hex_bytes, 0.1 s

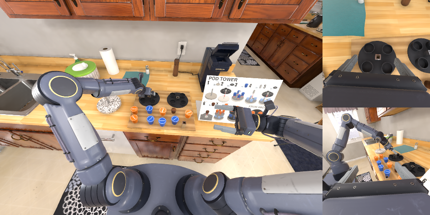R 244 386 266, -93 18 33, 35 7 93, 110. L -110 547 587, 14 79 60, 97 0 -22, 110. Base. Camera 1548, 0 77 63, 100 0 0

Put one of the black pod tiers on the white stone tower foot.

8008008008008008000007CF82083C8008008005D17FE7FF803
